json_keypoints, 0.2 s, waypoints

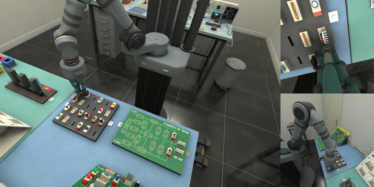R 431 -264 839, 0 0 -100, 50 -87 0, 19. Base. Camera 843 193 1466, -65 -20 -73, -39 92 9
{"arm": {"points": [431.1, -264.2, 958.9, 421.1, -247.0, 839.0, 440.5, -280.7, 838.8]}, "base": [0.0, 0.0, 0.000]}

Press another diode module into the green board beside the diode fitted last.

{"arm": {"points": [430.1, -264.5, 986.9, 424.8, -255.4, 866.9, 434.9, -272.9, 866.9]}, "base": [0.0, -0.1, 0.000]}
